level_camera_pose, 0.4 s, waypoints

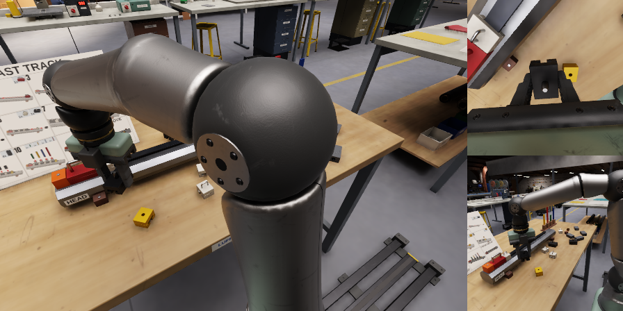R -262 381 355, 0 100 -1, 99 0 -14, 38. Base. Head -30 41. Camera 1330, 0 66 76, 100 0 0
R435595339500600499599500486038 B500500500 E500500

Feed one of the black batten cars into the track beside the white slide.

R454588358500600499593499464028
